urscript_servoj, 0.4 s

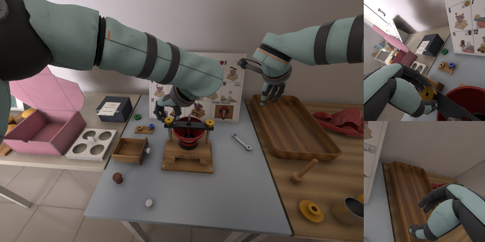R joints 134 57 -128 91 -114 87 -96, 600 -278 201, 0 0 -100, 54 -84 0, 34, tips 13 16 104, 20 63 105, 5 63 105. L joints 132 26 -113 83 139 -109 173, 535 44 174, 1 1 -100, -42 -91 -1, 21, tips 13 -23 104, 20 -56 105, 5 -57 105. Torso joints 197. Base. Camera 180 -1 502, 73 1 -68, 1 -100 0
servoj([2.3429, 0.9892, -2.2354, 1.5802, -1.9918, 1.5255, -1.6826]) # right
rq_move(146) # right
set_thumb([0.013, 0.016, 0.104]) # right
set_index([0.020, 0.063, 0.105]) # right
set_middle([0.005, 0.063, 0.105]) # right
servoj([2.3106, 0.4552, -1.9736, 1.4537, 2.4246, -1.9067, 3.0116]) # left
rq_move(188) # left
set_thumb([0.013, -0.023, 0.104]) # left
set_index([0.020, -0.056, 0.105]) # left
set_middle([0.005, -0.057, 0.105]) # left
set_torso([0.197])
set_base([0.000, 0.000, 0.0000])

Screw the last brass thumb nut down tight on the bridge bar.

servoj([2.3461, 0.9883, -2.2353, 1.5788, -1.9907, 1.5281, -1.6853]) # right
set_index([0.019, 0.062, 0.105]) # right
servoj([2.2634, 0.6409, -1.8684, 1.7216, 2.0039, -1.6803, 2.6090]) # left
rq_move(235) # left
set_thumb([0.015, -0.038, 0.099]) # left
set_index([0.019, -0.049, 0.103]) # left
set_middle([0.005, -0.049, 0.102]) # left
set_torso([0.196])
